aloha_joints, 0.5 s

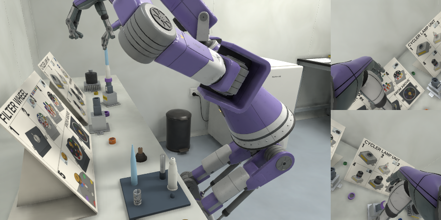R joints 122 60 -35 118 -99 115 -133, 454 -268 304, 0 0 -100, 100 0 0, 96, tips 15 -12 123, 21 106 124, 4 106 125, -13 107 122. L joints 150 35 -61 100 84 -113 61, 487 119 380, 0 0 -100, -100 0 0, 88, tips 15 12 123, 19 -105 124, 4 -76 120, -13 -85 121. Torso joints 291. Base. Camera 335 872 423, -8 -93 -36, -100 9 0
[2.618, 0.618, -1.064, 1.752, 1.463, -1.976, 1.068, 0.92, 0.015, 0.012, 0.123, 0.019, -0.105, 0.124, 0.004, -0.076, 0.120, -0.013, -0.085, 0.121, 2.130, 1.048, -0.608, 2.059, -1.723, 2.010, -2.327, 1.00, 0.015, -0.012, 0.123, 0.021, 0.106, 0.124, 0.004, 0.106, 0.125, -0.013, 0.107, 0.122, 0.291, 0.000, 0.000, 0.000]

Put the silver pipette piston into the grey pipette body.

[2.618, 0.618, -1.064, 1.752, 1.463, -1.976, 1.068, 0.74, 0.015, 0.012, 0.123, 0.015, -0.106, 0.124, 0.006, -0.044, 0.074, -0.010, -0.039, 0.067, 2.130, 1.048, -0.608, 2.060, -1.723, 2.010, -2.327, 1.00, 0.015, -0.012, 0.123, 0.021, 0.106, 0.124, 0.004, 0.106, 0.125, -0.013, 0.107, 0.122, 0.291, 0.000, 0.000, 0.000]
